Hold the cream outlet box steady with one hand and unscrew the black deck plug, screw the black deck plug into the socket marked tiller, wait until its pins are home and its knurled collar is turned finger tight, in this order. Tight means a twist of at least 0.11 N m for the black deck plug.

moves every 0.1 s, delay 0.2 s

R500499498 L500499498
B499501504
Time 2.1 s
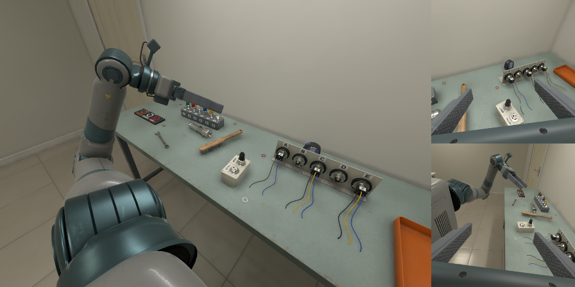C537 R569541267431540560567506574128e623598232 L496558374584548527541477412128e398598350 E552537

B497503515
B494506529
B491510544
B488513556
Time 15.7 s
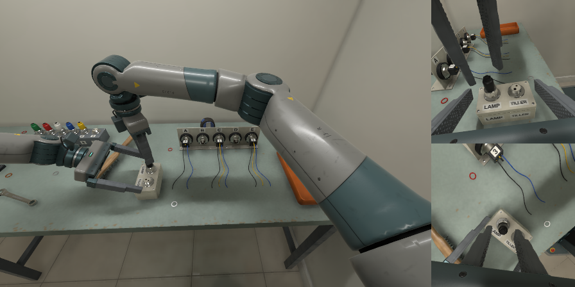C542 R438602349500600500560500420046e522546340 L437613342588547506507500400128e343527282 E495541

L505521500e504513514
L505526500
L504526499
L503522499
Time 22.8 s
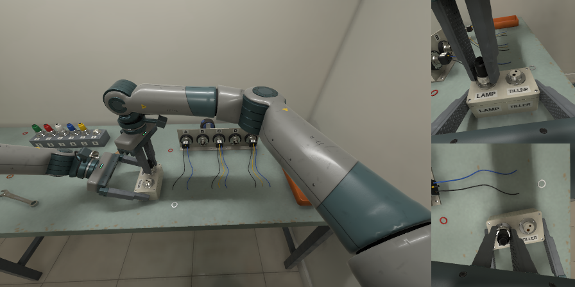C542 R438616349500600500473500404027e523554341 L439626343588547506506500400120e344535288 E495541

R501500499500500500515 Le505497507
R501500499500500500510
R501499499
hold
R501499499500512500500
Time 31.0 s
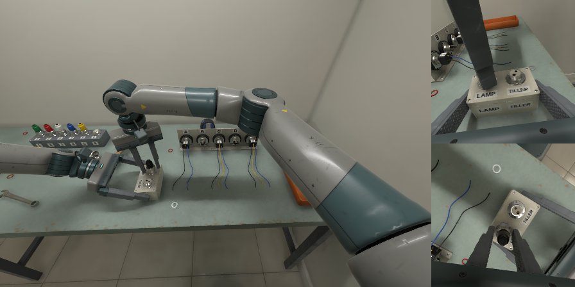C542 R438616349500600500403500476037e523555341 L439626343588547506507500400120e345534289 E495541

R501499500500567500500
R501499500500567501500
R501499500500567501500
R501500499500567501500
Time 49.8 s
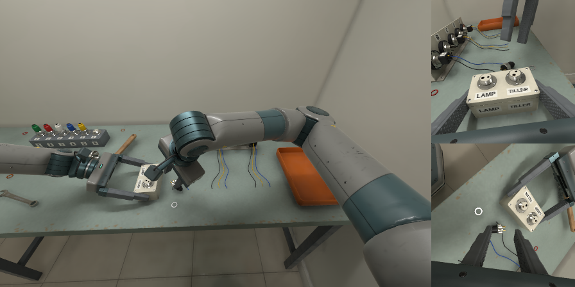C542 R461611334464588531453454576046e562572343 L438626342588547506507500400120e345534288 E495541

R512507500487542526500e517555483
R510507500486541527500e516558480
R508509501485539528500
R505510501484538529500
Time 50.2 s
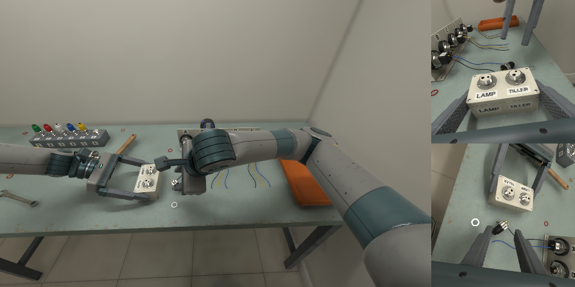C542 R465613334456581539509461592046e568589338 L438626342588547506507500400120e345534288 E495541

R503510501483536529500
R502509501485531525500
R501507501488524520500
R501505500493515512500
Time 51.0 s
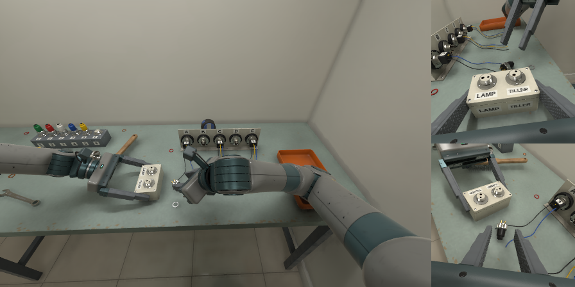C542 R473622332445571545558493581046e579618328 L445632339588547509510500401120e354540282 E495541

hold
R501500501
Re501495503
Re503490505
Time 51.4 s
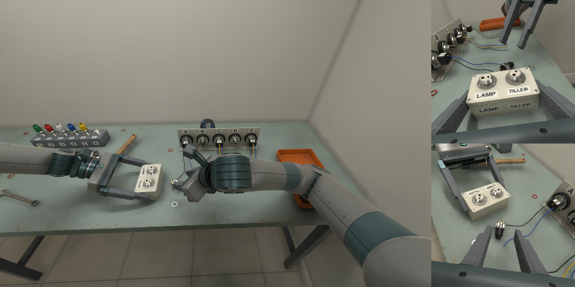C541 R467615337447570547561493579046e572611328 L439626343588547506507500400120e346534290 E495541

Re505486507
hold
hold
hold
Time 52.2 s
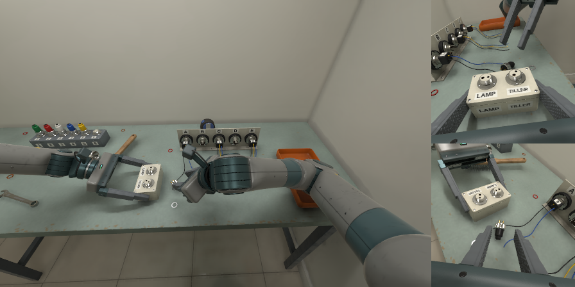C542 R467615336447571547561493579046e573607329 L438626342588547506507500400120e345534288 E495541

Re512463516
Re513456517
Re513452517
Re510452515
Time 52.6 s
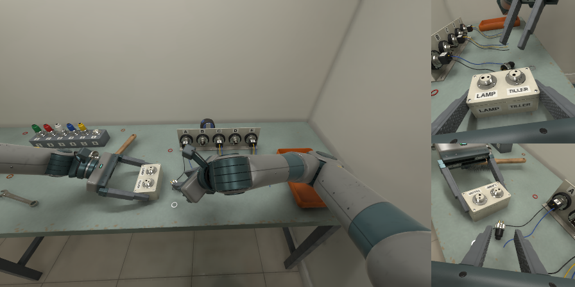C542 R466615336447570547561493579046e576597333 L438626342588547506507500400120e345534288 E495541

Re508451514
Re507450513
Re504450511
Re501450509
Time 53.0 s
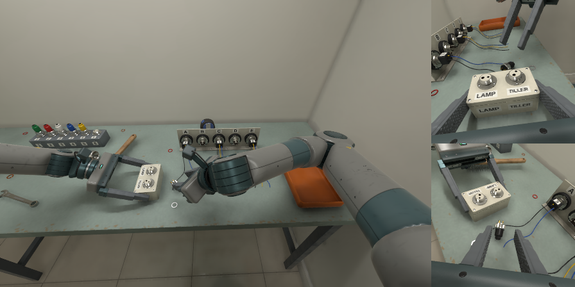C542 R466616336447570547561493579046e578581338 L438626342588547506507500400120e345534288 E495541

Re500449508
Re496448506
Re496448505
Re494460502
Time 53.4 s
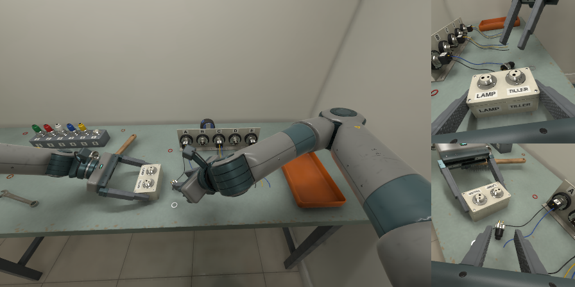C542 R466616336447570547561493579046e578564341 L438626342588547506507500400120e345534288 E495541

hold
hold
hold
hold
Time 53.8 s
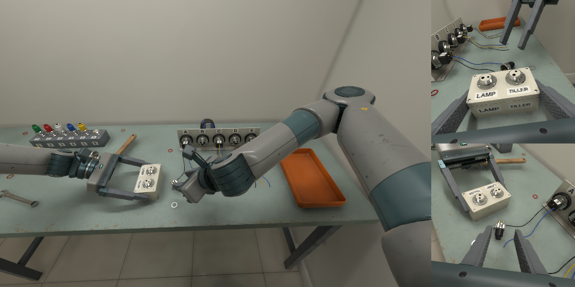C542 R466616336447571547561493579046e576554342 L438626342588547506507500400120e345534288 E495541

R498503500499501501500
R495508502499502502500
R490516505498504503500
R486521507497505504500e491526501
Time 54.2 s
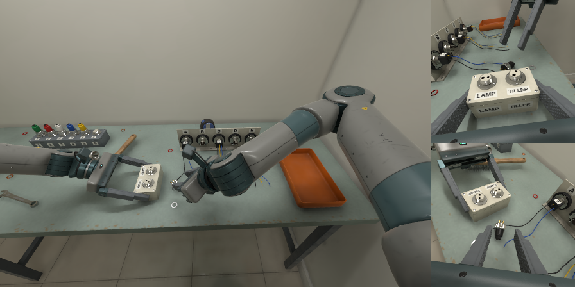C542 R466616336447571547562494578046e576555342 L438626342588547506507500400120e345534288 E495541

R484523509497504504500e490526500
R483523510498503503500e489523500
R486519510e492518500
R489515508e494514500
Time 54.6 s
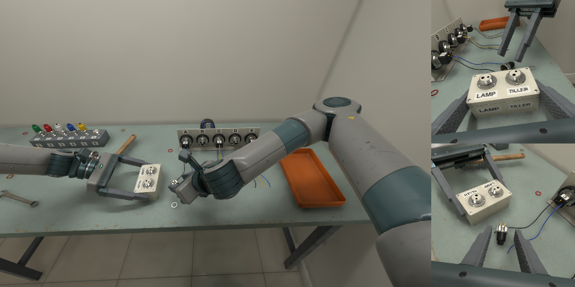C542 R461624339446570547566499575046e573564343 L438626342588547506507500400120e345534288 E495541

R494508505e497508500
Re499504500
hold
hold
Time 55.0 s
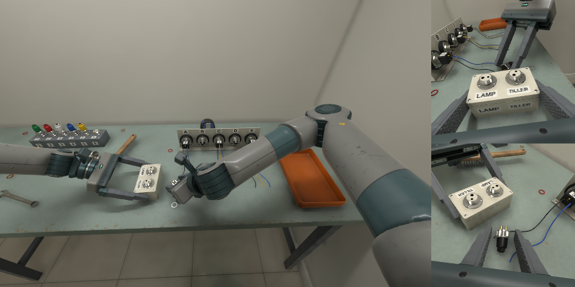C542 R458628342446570547566500575046e571567343 L438626342588547506507500400120e345534288 E495541

R501499498500500501494
R500499498500500501460
R500499498500500500460
hold
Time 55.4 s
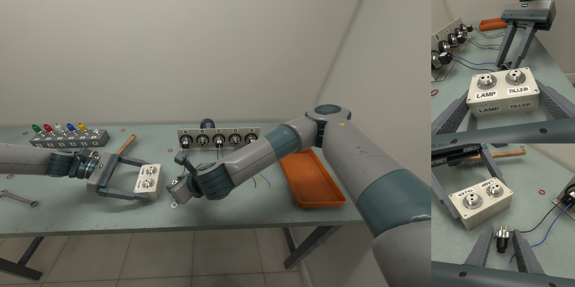C542 R458628342446569547566500575027e571567342 L438626342588547506507500400120e345534288 E495541

hold
hold
hold
R501494499
R501489499
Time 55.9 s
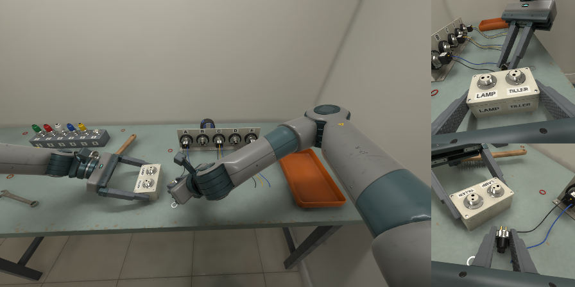C542 R457628342446570547566500575027e570567343 L438626342588547506507500400120e345534288 E495541

R501480499e501482502
R501473499
R501468499
R501467499
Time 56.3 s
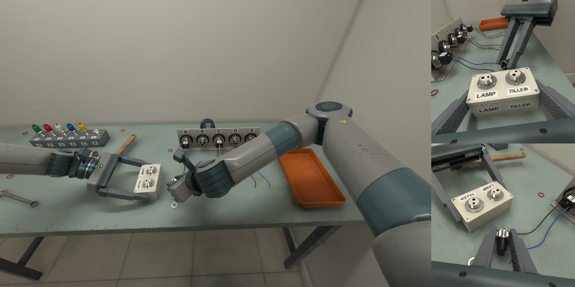C542 R457623341446570547566500575027e570563343 L438626342588547506507500400120e345534288 E495541

R501476500
hold
R501495499
R501498499
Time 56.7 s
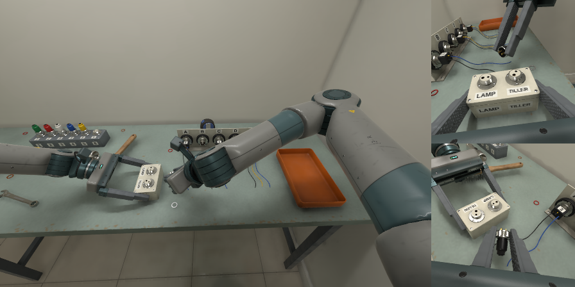C542 R457615342446570547566500575027e570556343 L438626342588547506507500400120e345534288 E495541

hold
hold
R501497499497502500500e500494501
R501495499493504500500e498489500 Le501502502
R500491499488507499500
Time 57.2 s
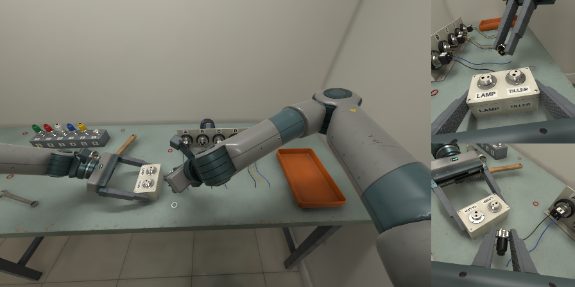C542 R457614342447571547567501574027e570556343 L438626342588547506507500400120e345534288 E495541

R500489499484509498500
R499487499481511497500
R498488498480512497500
R497488497479512497500
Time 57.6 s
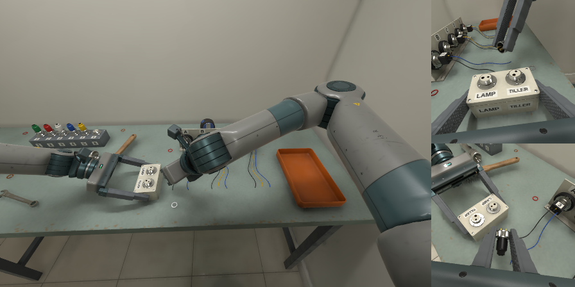C542 R457611342452578540573511567027e569550343 L438626342588547506507500400120e345534288 E495541

R496489497479512498500
R496489496480512498500e491490500
R496490496480512498500
R495491496480512498500
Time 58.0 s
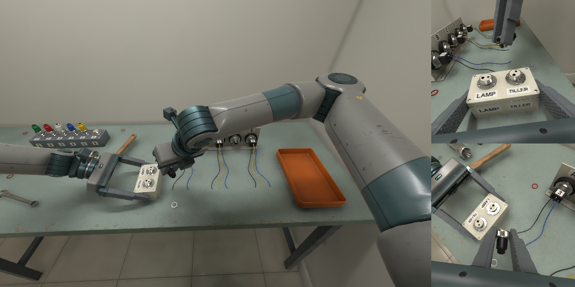C542 R456608341459588524583525550027e566547344 L439626342588547506507500400120e345534288 E495541

R494492497480511498500
R493493496480511498500
R493493496480511497500
R492494496480512497500
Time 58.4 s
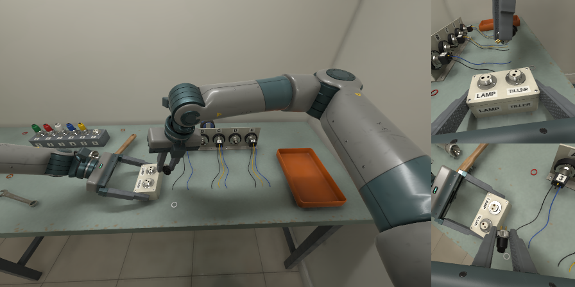C542 R454605340463592510589532534027e563545344 L438625342588547506507500400120e345534288 E495541

R492495496480512497500
R492496496480512498500
R492496496480512498500
R492497495480512498500
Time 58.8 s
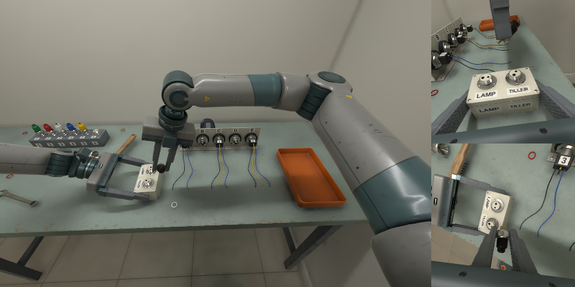C542 R451604339466594493593535513027e558547344 L439625342588547506507500400120e345534288 E495541

R491497495480512498500
R492498495480512498500
R492499496480512498500
R492500496479512498500
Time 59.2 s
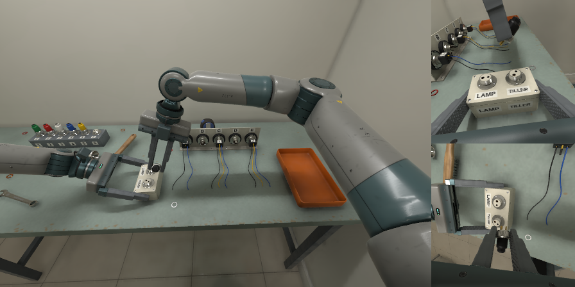C542 R447603338465590474594533489027e555552345 L439625342588547506507500400120e345534288 E495541

R492501495479511497500
R492501495480512497500
R492501496480512498500
R492502496480512498500
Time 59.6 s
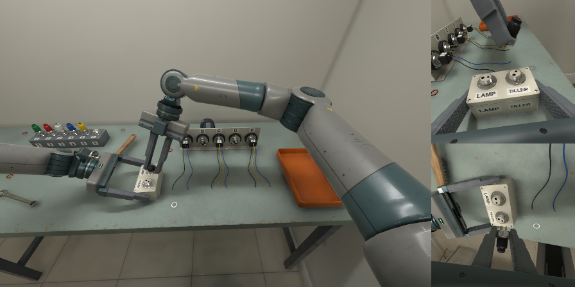C542 R444604337463583458592525469027e551557345 L439625342588547506507500400120e345534288 E495541

R493503496480512498500
R493504496480512498500
R494504496480512497500
R494505497480512498500
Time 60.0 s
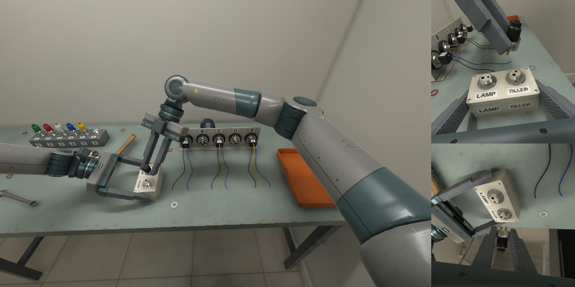C542 R442605336459573446587516454027e550564344 L439625342588547506507500400120e345534288 E495541

R495506497480511498500
R495507497484509498500
R496507497488507499500
R497505498
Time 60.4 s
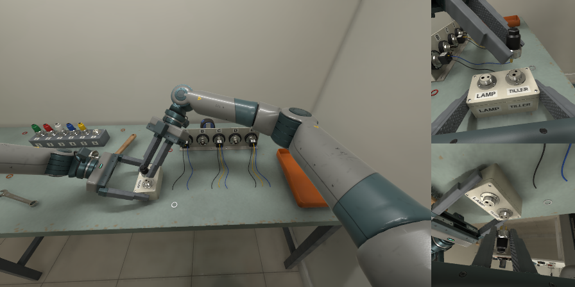C542 R439607335452560436580500440027e549572343 L439625342588547506507500400120e345534288 E495541

R499503498497502500500
R501500499
hold
hold
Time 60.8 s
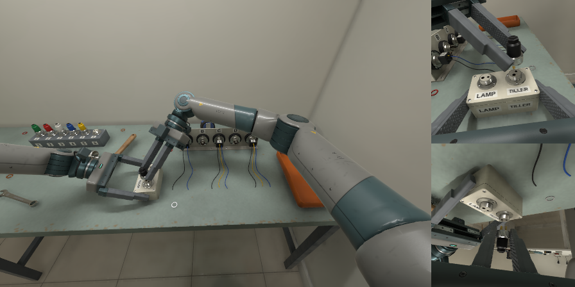C542 R439608335451557435579497438027e549574343 L439625342588547506507500400120e345534288 E495541

R501501500500501500500
R500504500
R500506500
R501507499
R501506499
R501506499
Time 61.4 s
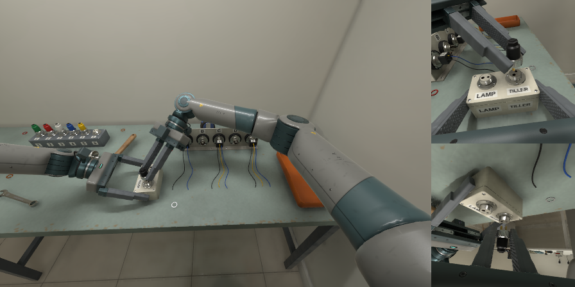C542 R438610335450557435578497438027e549575343 L439625342588547506507500400120e345534288 E495541

R501505499
R501505499
hold
R501502499
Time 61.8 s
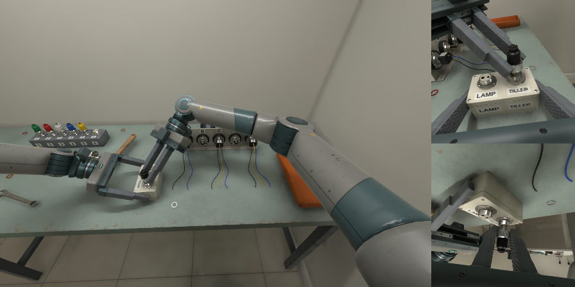C542 R438612335450557435578497438027e549577342 L439625342588547506507500400120e345534288 E495541

hold
hold
hold
R501500499
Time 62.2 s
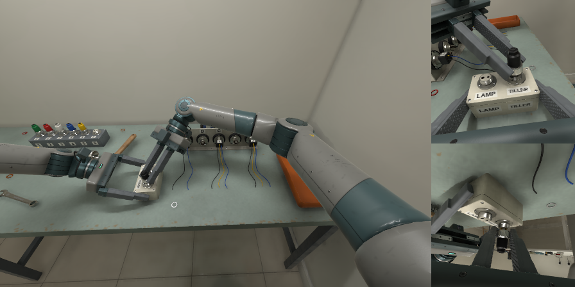C542 R438613335450557435578497438027e549577342 L439625342588547506507500400120e345534288 E495541

R501502499
R501503499
R501503499
R501502499
hold
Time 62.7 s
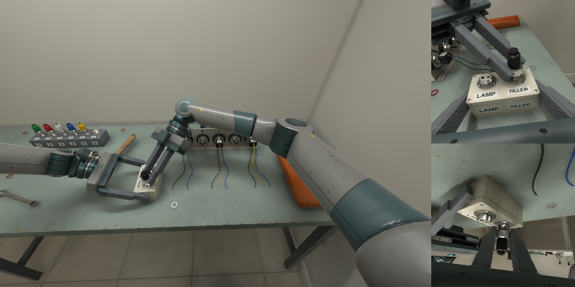C542 R438614335450557435578497438027e549578342 L439625342588547506507500400120e345534288 E495541

hold
R501502499
R501503499
hold
R501503499
hold
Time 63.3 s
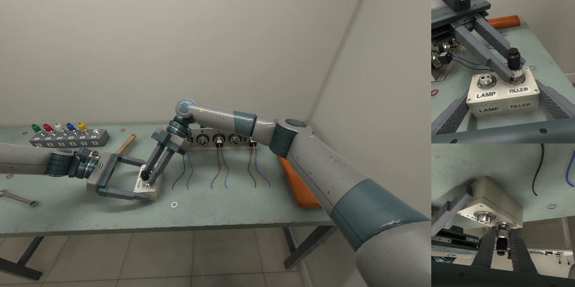C542 R438615335450557435578498438027e549578342 L438625342588547506507500400120e345534288 E495541

hold
R501500499
R501500499500501500517
R501499499
hold
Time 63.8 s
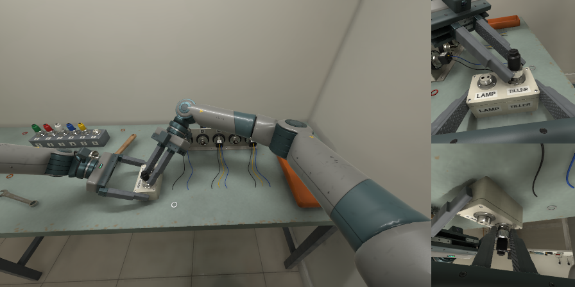C542 R438615335450557435578498437044e549578342 L438625342588547506507500400120e345534288 E495541

hold
R501499499501500499500
R501499499507500495500
R501499500512500491500
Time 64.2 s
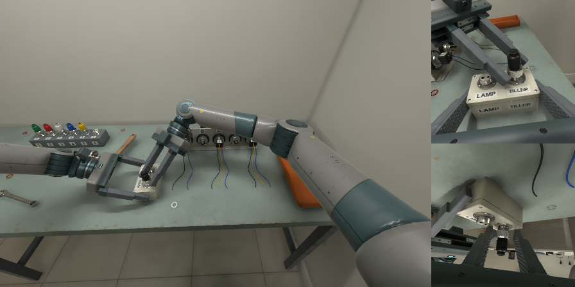C542 R438615335449557435578497437044e550578342 L439625342588547506507500400120e345534288 E495541

R501498500517500488500
R502499500519500486500
R502499499519500486500
R502499499519500486500
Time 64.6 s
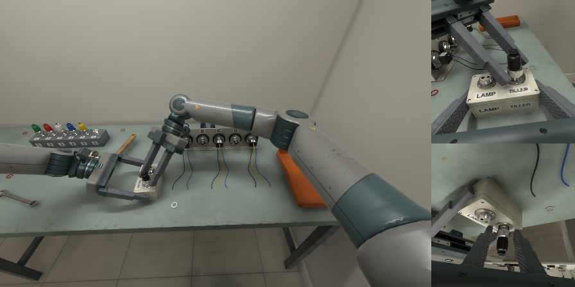C542 R438615335457572446577498437044e548568344 L439625342588547506507500400120e345534288 E495541

R501499500519500486500
R502498500520500486500
R501498500520499486500
R502499500519500486493
